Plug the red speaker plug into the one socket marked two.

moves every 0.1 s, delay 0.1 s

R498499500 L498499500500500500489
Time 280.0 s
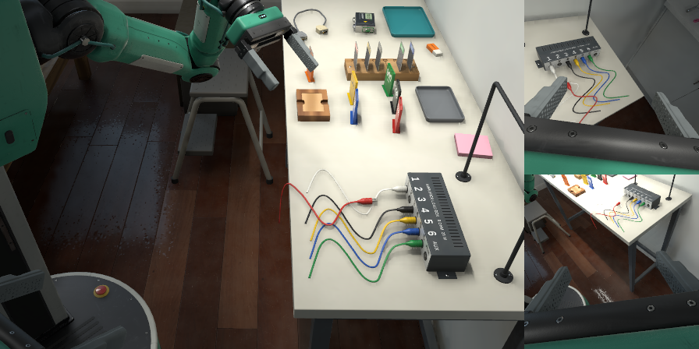C542 R457614328551550570582497443110e354642300 L517625454560554441438484423110e460665542

L503503500500499500500
L510510499501496501484
L518520498503493502500
L523530496504490502489
L526538496504487503500
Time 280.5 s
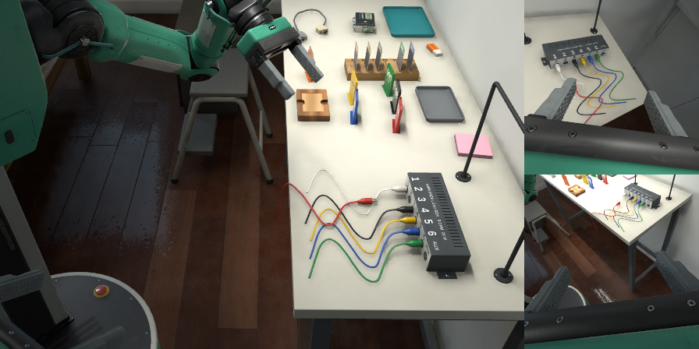C542 R457614328551550570582497443110e354642300 L523632453563557447444485418079e460665542

L526541495504486503489
L526542495505485503500
L526542496505485503489
L527542496505485503500
L528541496505486503489
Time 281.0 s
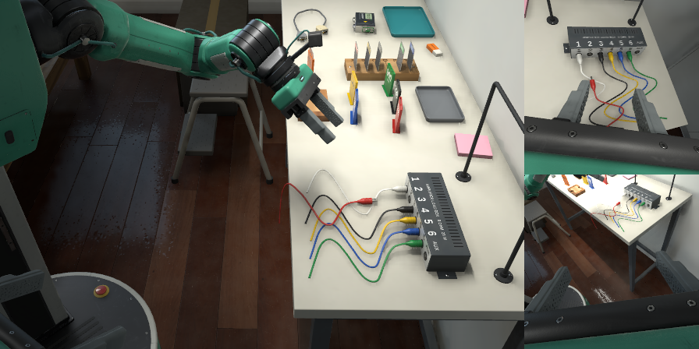C542 R457614328551550570582497443110e354642300 L538655451570565470469490405055e463664541

L528540496505486503500
L528540496505486503490
L525536497504487503500
L520530497503489502500e514505479
L513520498502492501500e513497488
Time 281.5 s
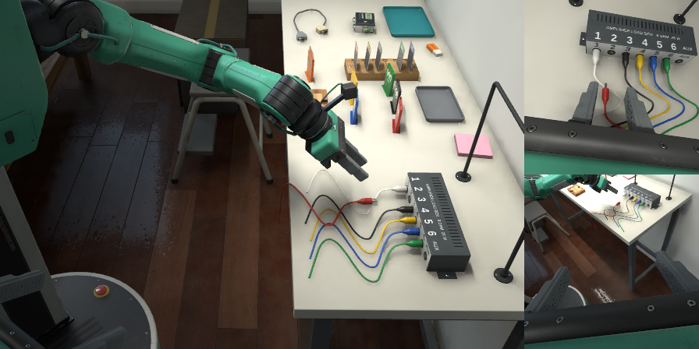C542 R457614327551550570582497443110e354642300 L554679448570571496496498400034e473666529

L508511499502496501500e511493494
L503504500501498500500e507494497
L500501500
hold
hold
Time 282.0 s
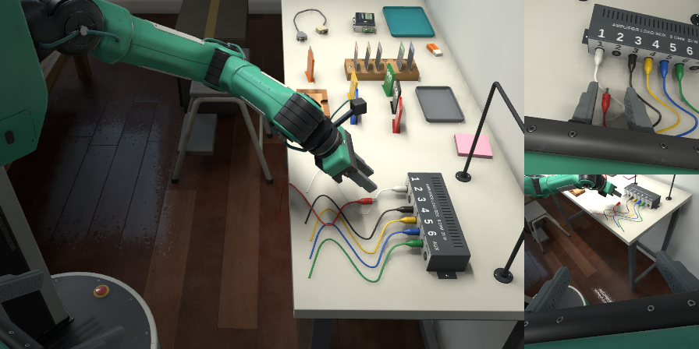C542 R457614328551550570582497443110e354642300 L557682448570572500500500400034e476663528

hold
hold
L498498500
L497497501
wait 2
L499499500499500501493
L499504500498500502500
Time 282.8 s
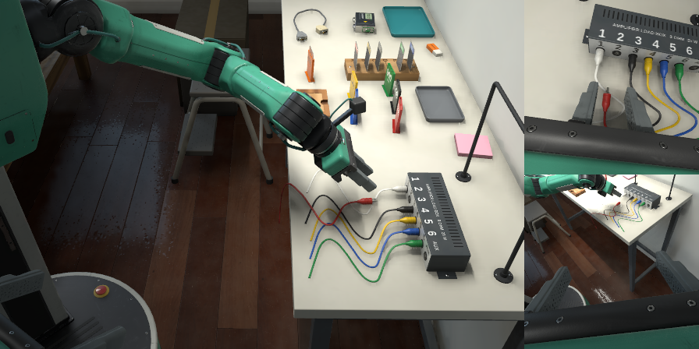C542 R457614328551550570582497443110e354642300 L556682448570572500500500400031e476663529

L498510501495500503494
L498518502492500506500
L499523502491500507500
L499523501492500506500
L499521500494500504500
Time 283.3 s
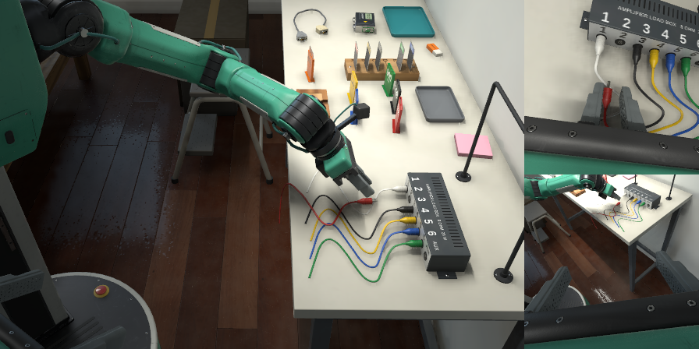C542 R457614328551550570582497443110e354642300 L556690449563577492501489401021e472666530

L499513499
L499506499
L498501499500500500500
hold
hold
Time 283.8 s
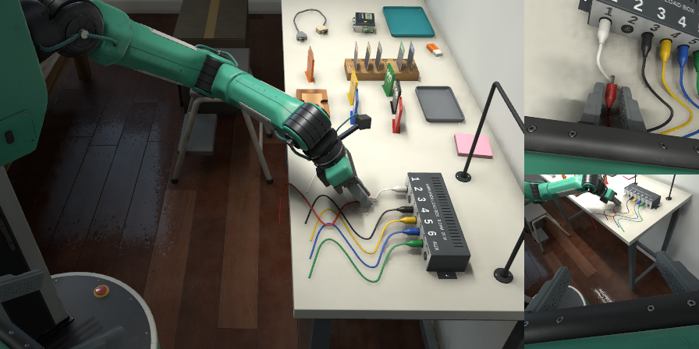C542 R457614328551550570582497443110e354642300 L556696448561579488501484401021e470669530

L498501500
L498501500500500501479
hold
hold
L498501499500500500500
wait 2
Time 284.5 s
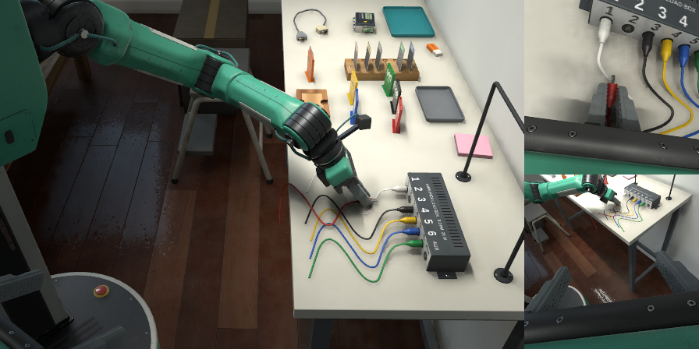C542 R456614328551550570582497443110e354642300 L556696449561579488501484401012e470669530

L500496499503500500500
L501492499506500500500
L504489500509500500500
L506489500512500500500
L508493499515500501500
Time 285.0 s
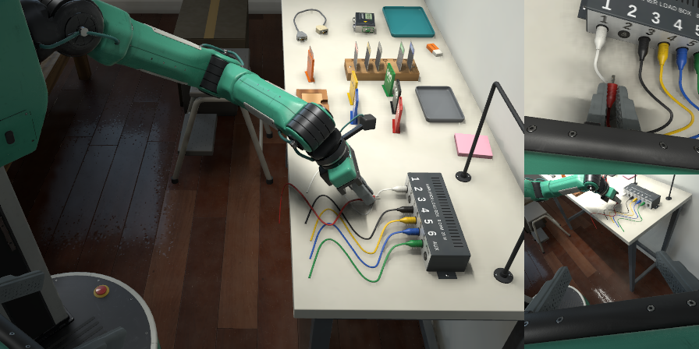C542 R457614328551550570582497443110e354642300 L558693448560580498501497400012e476666526

L510496498517500501500e525487480
L511498498518501500500e526482480
L511498499518501500500e524483480
L509498499517500500500e521486479
L509498499514500500500e518488481
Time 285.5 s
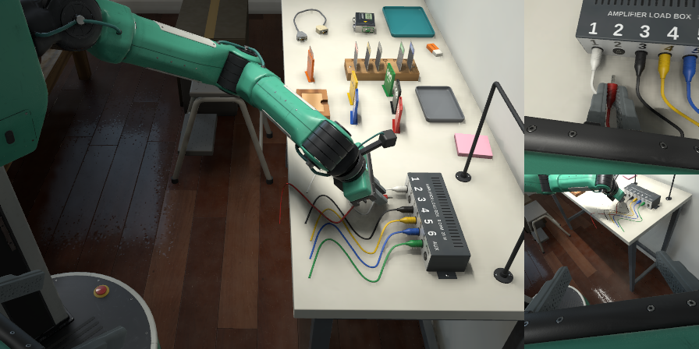C542 R457614328551550570582497443110e354642300 L564693447559578522500527404012e486659518

L512499499510500500500e514489484
L514502500505500500500e511490488
L511501500502500500500e508492492
L506500500e505494496
hold
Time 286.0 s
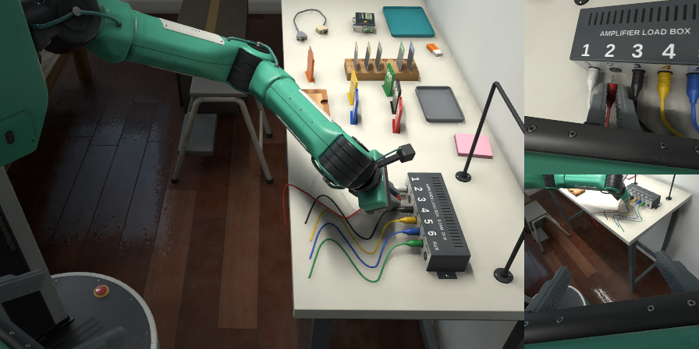C542 R457614328551550570582497443110e354642300 L571694447559574532500540408012e493653512

L499498500
hold
hold
L500498499500501500500
Le503495499
L500498499500501499500
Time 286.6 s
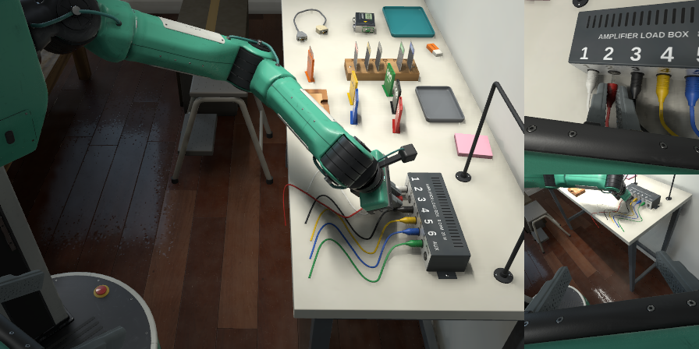C542 R457614328551550570582497443110e354642300 L571693446559574531499540408012e494651512

L501498500e504493499
L501499500
L502498500
L502498500500500500500
L502498500
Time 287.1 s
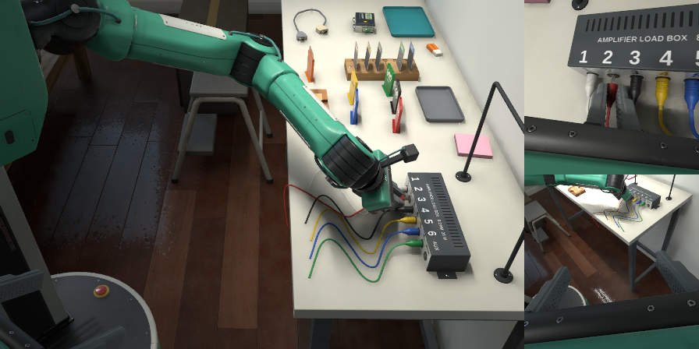C542 R456614328551550570582497443110e354642300 L573693446559574531499540408012e495649512

hold
hold
hold
L502498500
L504498500
L505498500
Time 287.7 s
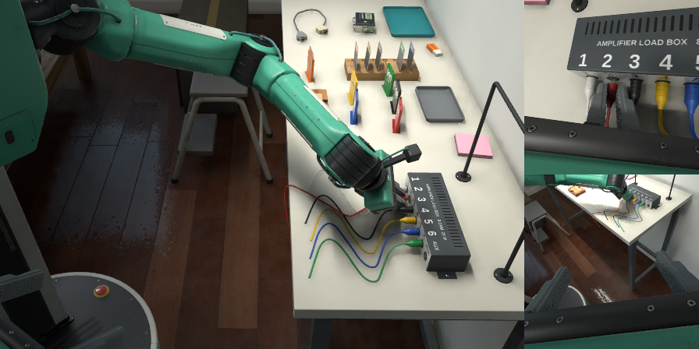C542 R456614328551550570582497443110e354642300 L573693446559574531499540408012e496649511

L507498500
L507498500
L507498500
hold
hold
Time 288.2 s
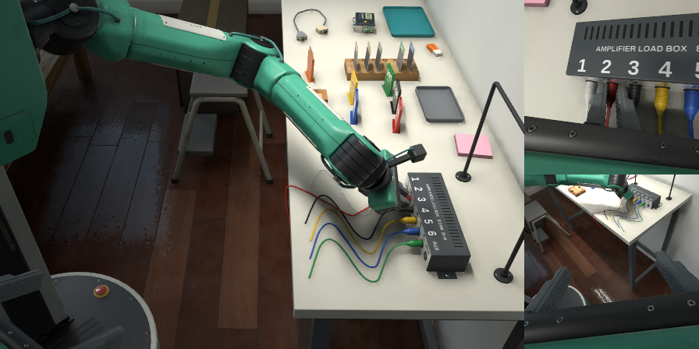C542 R456614328551550570582497443110e354642300 L575693446558575532499540408012e496649510

hold
L502499500
L500499500
L499499500
L498499500
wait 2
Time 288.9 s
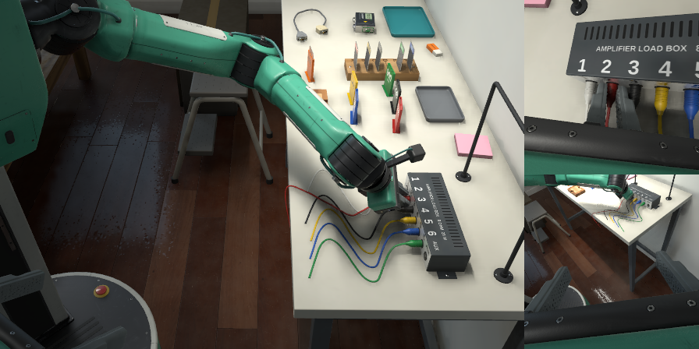C542 R457614328551550570582497443110e354642300 L575693446560574531499540408012e496649511

hold
hold
L497499499
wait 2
L498499500
L499499500500500501510
L499499500500500500504
L499498500499500500500
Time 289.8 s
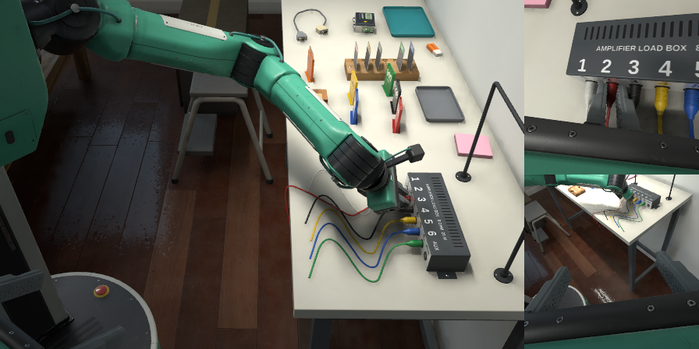C542 R456614328551550570582497443110e354642300 L575693447559574531499540408022e496649511

L497497499497500500500
L495494499494500500500
L492489499490500500500
L489484499487500500500
L484477499486500501500
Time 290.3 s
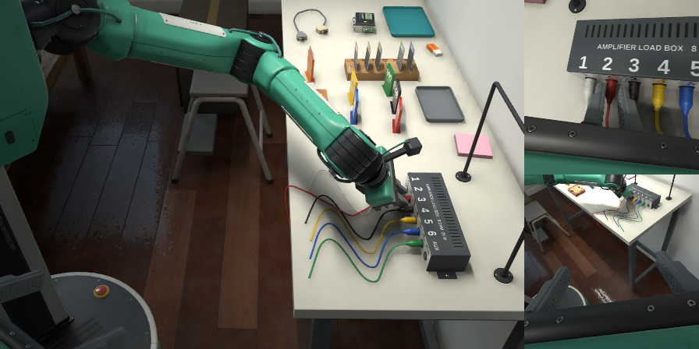C542 R457614327551550570582497443110e354642300 L573691446560576524499531405016e495647514

L481471500487500501500
L480468501489500500500
L482470502490500500527
L486477502493500500500
L490484501495500500500
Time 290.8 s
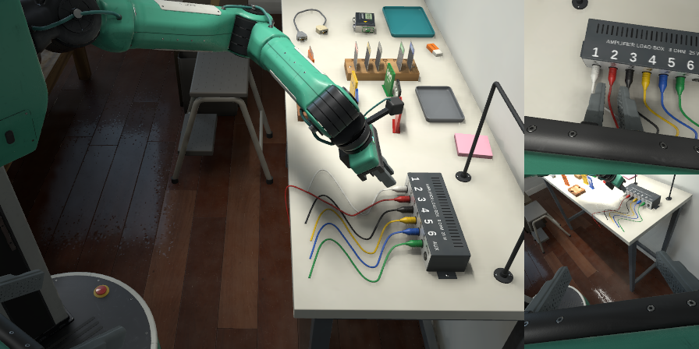C542 R456614328551550570582497443110e354642300 L564676446560580505499507400033e492636529

L495491500
hold
hold
hold
hold
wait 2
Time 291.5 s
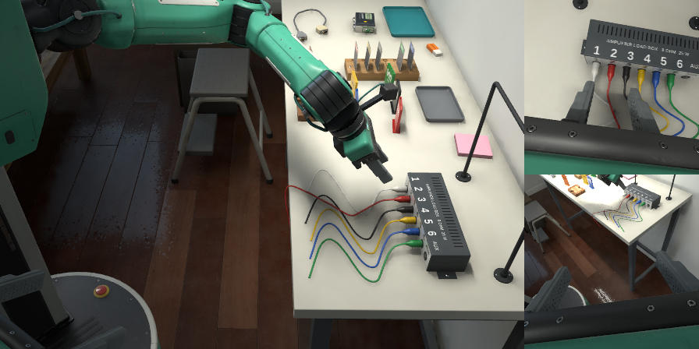C542 R457614328551550570582497443110e354642300 L562673446559580503499504400043e491634530

L500499501
hold
L499498501
hold
hold
hold
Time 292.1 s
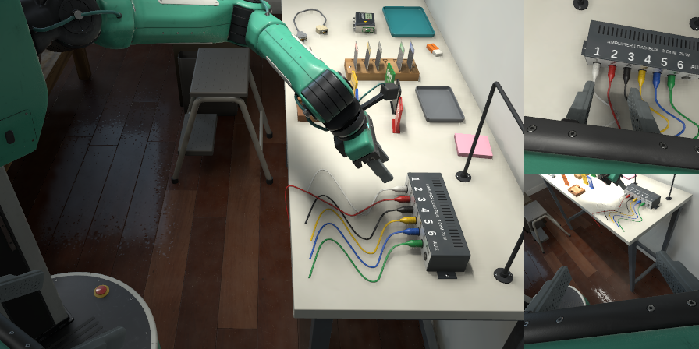C542 R457614328551550570582497443110e354642300 L563673446559580503499504400043e491634530

hold
hold
hold
hold
hold
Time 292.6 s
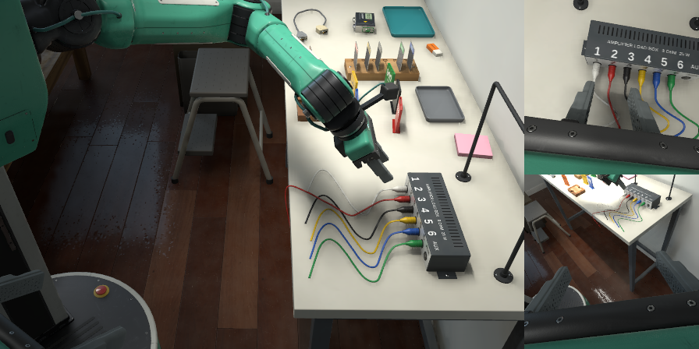C542 R457614328551550570582497443110e354642300 L563673446559580503499504400043e491634530

done
